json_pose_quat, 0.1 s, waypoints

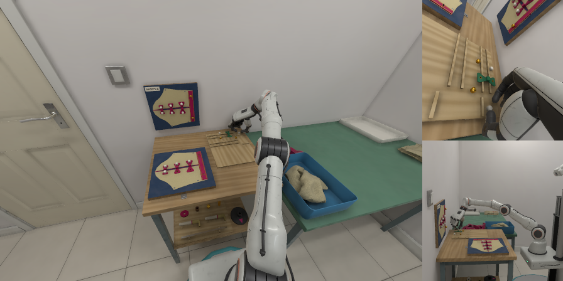R 779 -247 15, 14 -9 -99, 51 86 0, 10, tips 25 45 155, 25 90 157, 9 62 105, -14 57 94, -30 55 85. Base. Head -14 37. Camera 27 135 553, 78 -19 -60, -24 -97 0
{"arm": {"position": [0.779, -0.247, 0.015], "rotation": [0.080, 0.265, 0.961, -0.022], "gripper": 0.010, "thumb": [0.025, 0.045, 0.155], "index": [0.025, 0.090, 0.157], "middle": [0.009, 0.062, 0.105], "ring": [-0.014, 0.057, 0.094], "little": [-0.030, 0.055, 0.085]}, "base": [0.000, 0.000, 0.000], "head": [-0.238, 0.638]}

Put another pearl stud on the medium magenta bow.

{"arm": {"position": [0.778, -0.247, 0.009], "rotation": [0.086, 0.265, 0.960, -0.022], "thumb": [0.024, 0.044, 0.155], "middle": [0.009, 0.061, 0.106], "little": [-0.030, 0.056, 0.085]}, "head": [-0.226, 0.646]}
